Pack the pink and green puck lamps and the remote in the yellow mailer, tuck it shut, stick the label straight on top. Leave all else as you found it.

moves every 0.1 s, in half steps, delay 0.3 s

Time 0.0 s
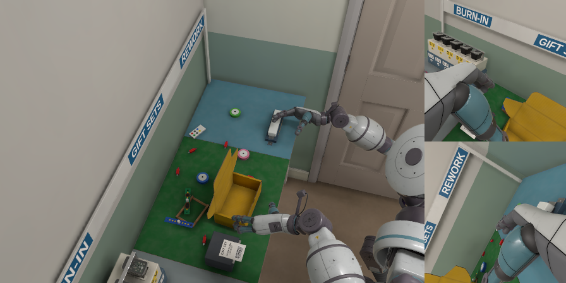C552 R562882574422497438438514577119t521486652i530630654m506630655e716941558 L516840436469568567591501541119t521513652i530370654m506370654e588795301

hold
R500496500e504492505 L500496500
R500484500e512472514 L502484499e496498495
R500470500e515454521 L502470499e495490494
R502458499e515444521 L502460499e497476497
R502450499e512440521 L501450502e502464499
R501448502501500502500e510440521 L501448502e503460500
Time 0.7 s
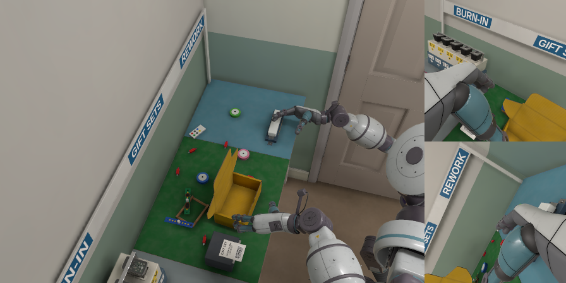C552 R562880574422496438438514577119t521486652i530630654m506630655e717938559 L516837436469567567591501542119t521513652i530370654m506370654e588794301

R500454503e507448515 L500454500501500502500e503460500
R498460501e505452509 L499458498e503462500
R499460498e506452508 L499460498e503460500
R500460500e506452508 L500460500e501458502
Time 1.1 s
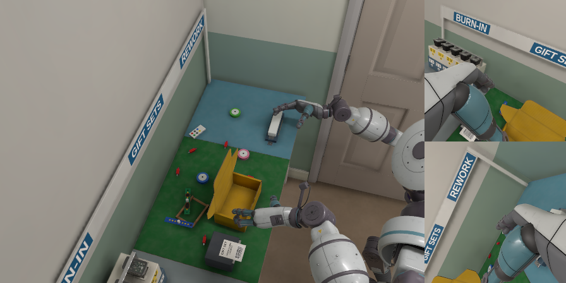C552 R562869574422496438438513577119t521486652i530630654m506630655e719926564 L516826436469567567591501541119t521513652i530370654m506370654e588788300

R501460502e506452508 L500458500e501458502
R500456500e505450509 L500456500e501456502
R500454500e505450509 L500454500e501454502
R500458500e505450506 L500458500e501454502
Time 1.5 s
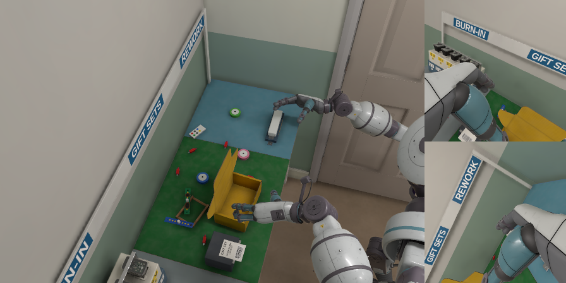C552 R562861574422496438438513577119t521486652i530630654m506630655e720915566 L516818436468567567591502541119t521513652i530370654m506370654e588779300

R500460500e506448508 L500458500e501454502
R500458500e508446509 L500458500e501454502
R500466500e509446508 L498466501499500498500e500456503
R500482500499500498500e511454504 L498480501e495464504
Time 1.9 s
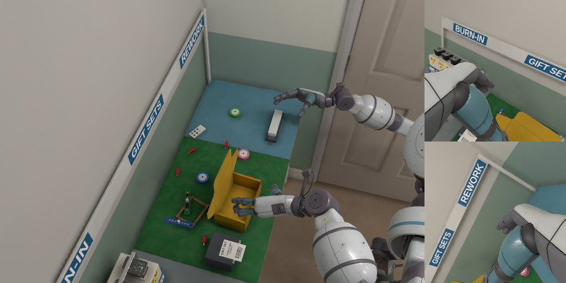C552 R562852574422496438438513577119t521486652i530630654m506630655e721904568 L516809436468567567591502541119t521513652i530370654m506370654e589769300

Re511472504 L498496501
R500502500
L499502498
hold
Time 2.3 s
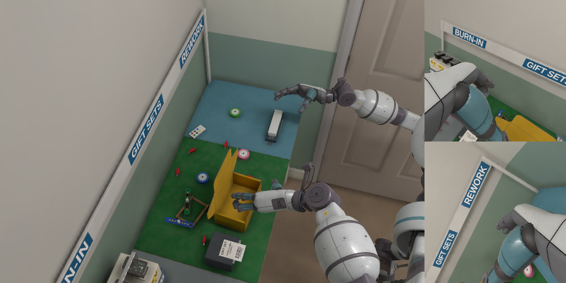C552 R562845574422496438438513577119t521486652i530630654m506630655e724893569 L516802436469567567591501541119t521513652i530370654m506370654e589760301

hold
hold
L499500498
L495502494499500498500
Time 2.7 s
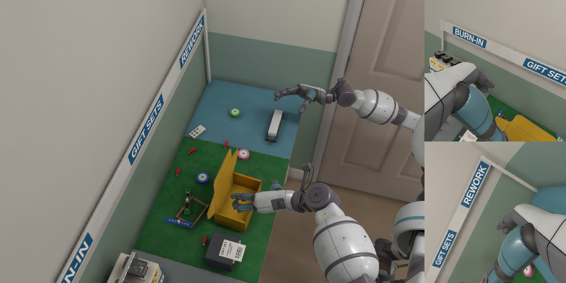C552 R562845574422496438438514577119t521486652i530630654m506630655e724892569 L516802436469567567591501541119t521513652i530370654m506370654e588760301

L487504485500502497500
L481510477499502496500
L477516470499504496500
L472520466500506494500e508550475
L468526462500508494500e511560470
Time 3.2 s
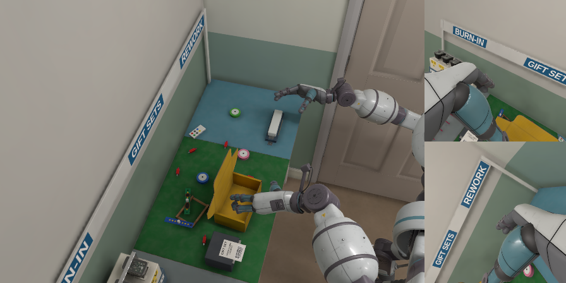C552 R562845574422496438438514577119t521486652i530630654m506630655e724892569 L515803435469568567591501541119t521513652i530370654m506370654e589762299

L465530462500510494500e508568472
L465538464502512493500e504580473
L464544467502512493500e499588477
L465550472503516495500e499596480
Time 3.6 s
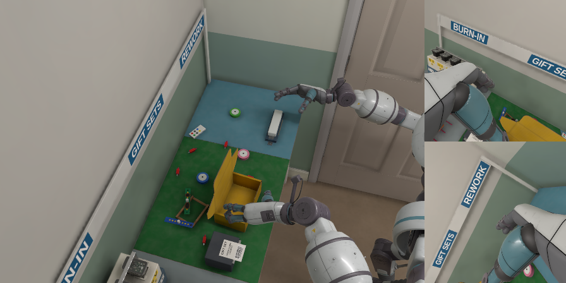C552 R562845574422496438438514577119t521486652i530630654m506630655e724892570 L509808428476569568593497537119t521513652i530370654m506370654e590773294

L468556480505518496500
L468556490506518498500
L470560499506520498500e491588502
Re498500501 L475558508507520499500e487584506
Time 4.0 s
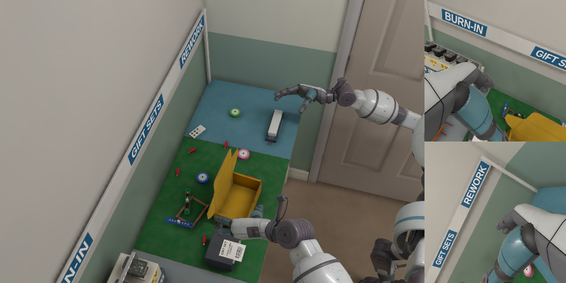C552 R562845574422496438438514577119t521486652i530630654m506630655e724892570 L502817421487569571596491527119t521514652i530370654m506370654e590792289

L479554515507520502500
L483550523507520502500e482580516
L484548524505518503500e481570518
L486542527505516503500e483560520
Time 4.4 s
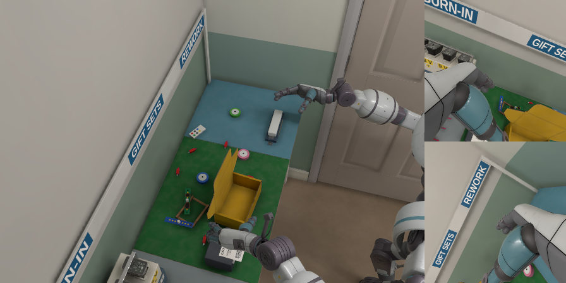C552 R562845574422496438438514577119t521486652i530630654m506630655e724892570 L496830420499566575599488511119t521514652i530370654m506370654e588812289

L491534526505512503500e486546517
L493528522505510503500e489538515
L496522517503508503500e490530513
L498508510e494514508
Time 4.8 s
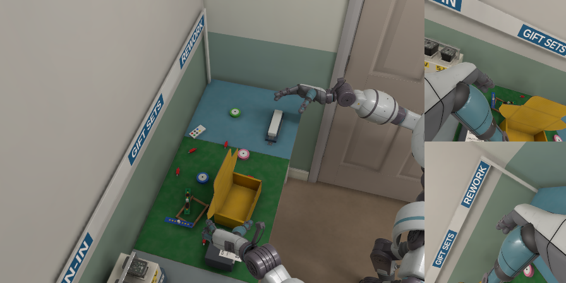C552 R562845574422496438438514577119t521486652i530630654m506630655e724892570 L493840426509563577599490497119t521514652i530370654m506370654e584828293

L500504506
L501502502500500500500
hold
hold
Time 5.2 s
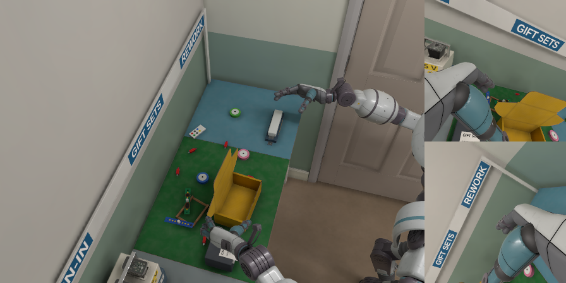C552 R562845574422496438438514577119t521486652i530630654m506630655e724892570 L492844430512561578599492491119t521514652i530370654m506370654e582834295

hold
hold
R496496498496500501500
R492490496487498503500e491500502
R486484496480496507500e487496506
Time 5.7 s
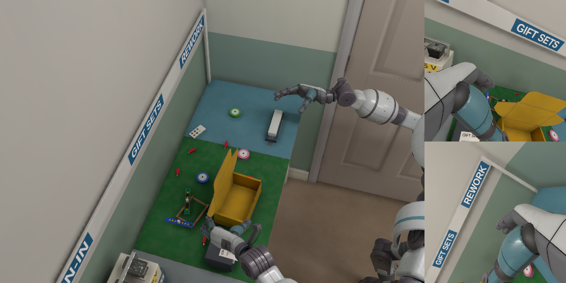C552 R562845574422496438438514577119t521486652i530630654m506630655e724892570 L492845430512561578599492491119t521514652i530370654m506370654e582834296

R482478494472494508500e482498507
R478474493465494508500e474502506
R475466495459494511500e470502507
R471462496452492512500e465502508
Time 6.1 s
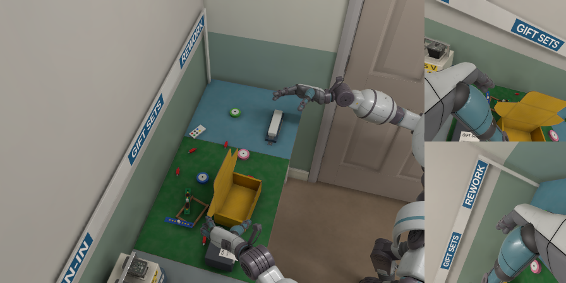C552 R560842573424487437436520574119t521486652i530630654m506630655e723892570 L492845430512561578599492491119t521514652i530370654m506370654e582834296

R466460500445488512500e461500510
R464458504439488515500e455500509
R461458510434486514500e452500512
R456460513428484511500e448498513
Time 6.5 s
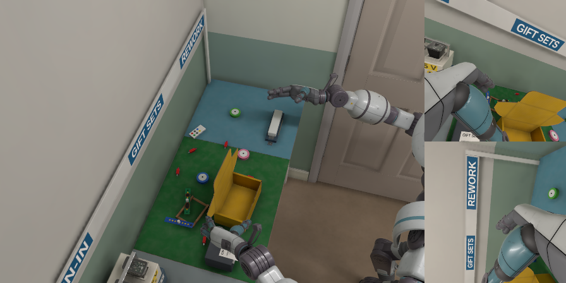C552 R555834572429464440430534563119t521486652i530630654m506630655e716892572 L492845430512561578599492491119t521514652i530370654m506370654e582834296

R454460520424484509500e445494512
R451464526420484510500e445488515
R446472530416482509500e443484519
R440482535414480507500e442478521
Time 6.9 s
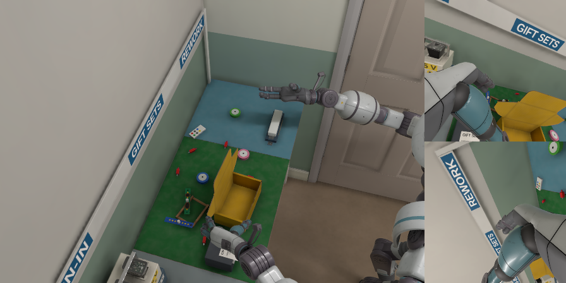C552 R547824575440431459420550533119t521486652i530630654m506630655e706892574 L492845430512561578599492491119t521514652i530370654m506370654e582834296

R436490536411480507500
R435500537410480505500
R430510535410480503500e442462528
R428518532409482501500e443454532
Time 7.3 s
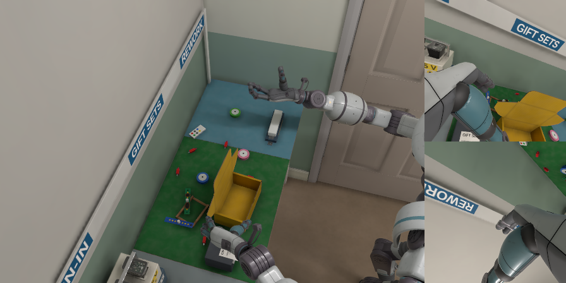C552 R534816584450413507414548482119t521486652i530630654m506630655e692891577 L492845430512561578599492491119t521514652i530370654m506370654e582834296

R428522530409484501500e444450529
R428532524411486500500e443452525
R430536520415488499500e444450524
R434544514416490497500e447450524
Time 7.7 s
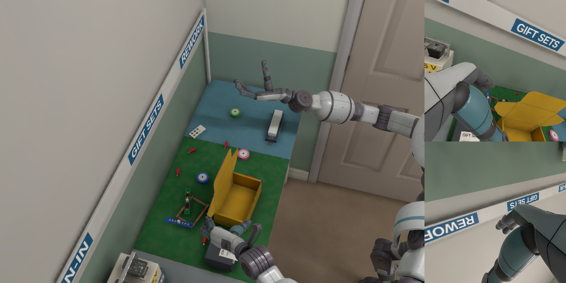C552 R519819594450433554418518446119t521486652i530630654m506630655e678885580 L492845430512561578599492491119t521514652i530370654m506370654e582834296

R438542511419492498500e449448520
R444546505422496498500e452448517
R451542505426500497500e453448516
R457546502431502496500e458452515
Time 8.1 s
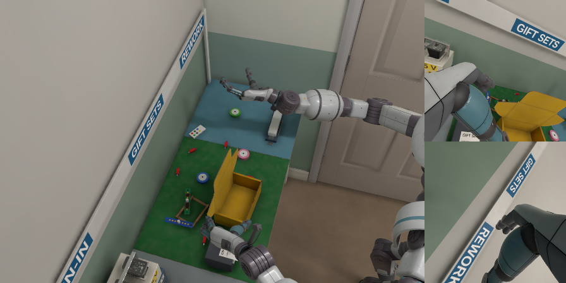C552 R506828599445470578423483439119t521486652i530630654m506630655e665877584 L492845430512561578599492491119t521514652i530370654m506370654e582834296

R463540500436504496500e461452512
R470536499442508497500e465454511
R476532499448510497500e468456509
R481532496453510498500e472460508
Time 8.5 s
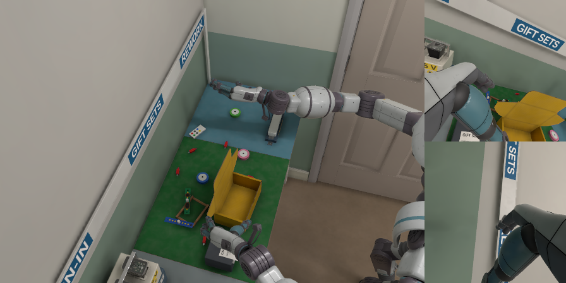C552 R493841600445520581423451460119t521486652i530630654m506630655e655867586 L492845430512561578599492491119t521514652i530370654m506370654e582834296

R485524497459510498500e474464506
R487522498463510497500e478470505
R492518499469508497500e483472504
R494512500475508498500e487476503
